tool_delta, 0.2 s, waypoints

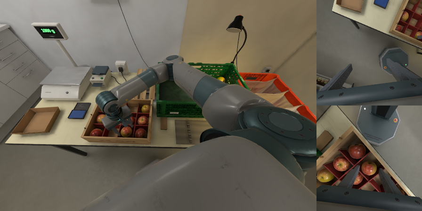R -192 582 244, -1 100 0, -78 -1 -62, 72. L -539 334 -27, 0 100 0, 88 0 48, 128. Base. Head -29 55. Camera 682, 0 82 58, 100 0 0

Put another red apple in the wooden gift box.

R509470447500500503514 L500500500 B500500500 E500499
